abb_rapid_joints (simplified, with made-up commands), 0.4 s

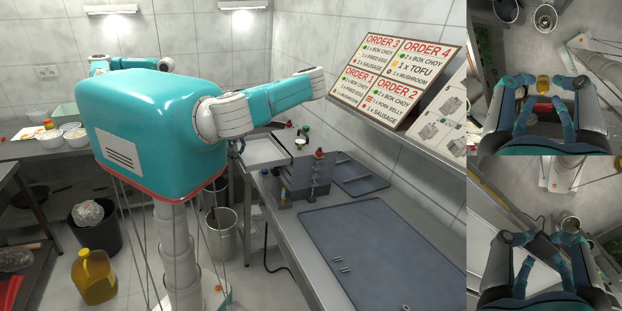R joints 89 37 -92 129 80 -76 59, 284 -96 206, 4 -5 -100, 61 79 -1, 37, tips 0 -27 122, 20 0 122, 0 24 122, -23 0 123. L joints 58 80 -54 126 -89 89 -17, 359 325 275, 0 0 -100, 24 -97 0, 40, tips 0 26 123, 26 0 123, 0 -27 123, -27 0 123. Torso joints 608. Base. Camera -446 -636 746, 69 51 -52, 58 -81 -2
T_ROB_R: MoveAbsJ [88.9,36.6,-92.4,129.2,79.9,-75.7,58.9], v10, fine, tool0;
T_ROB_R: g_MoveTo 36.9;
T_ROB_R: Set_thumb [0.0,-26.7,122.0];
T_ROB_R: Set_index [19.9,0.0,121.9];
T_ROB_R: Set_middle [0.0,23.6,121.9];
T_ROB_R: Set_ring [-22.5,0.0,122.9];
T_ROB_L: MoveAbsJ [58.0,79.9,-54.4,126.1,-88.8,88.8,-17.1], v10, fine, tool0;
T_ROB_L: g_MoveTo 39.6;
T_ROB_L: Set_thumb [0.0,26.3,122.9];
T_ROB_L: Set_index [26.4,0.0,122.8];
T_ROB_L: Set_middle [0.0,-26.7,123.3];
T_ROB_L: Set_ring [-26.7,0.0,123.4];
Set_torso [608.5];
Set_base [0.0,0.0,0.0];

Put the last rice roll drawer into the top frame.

T_ROB_R: MoveAbsJ [88.8,38.3,-92.5,129.0,80.4,-75.6,56.9], v30, fine, tool0;
T_ROB_R: g_MoveTo 22.0;
T_ROB_R: Set_thumb [0.0,5.2,102.2];
T_ROB_R: Set_index [-19.2,1.0,92.8];
T_ROB_R: Set_middle [0.0,-18.2,90.0];
T_ROB_R: Set_ring [20.4,1.0,86.0];
T_ROB_L: g_MoveTo 39.5;
T_ROB_L: Set_thumb [0.0,26.7,122.4];
T_ROB_L: Set_index [27.5,0.0,122.7];
T_ROB_L: Set_middle [0.0,-26.6,123.3];
T_ROB_L: Set_ring [-26.6,0.0,123.4];
Set_base [-0.2,0.0,0.0];
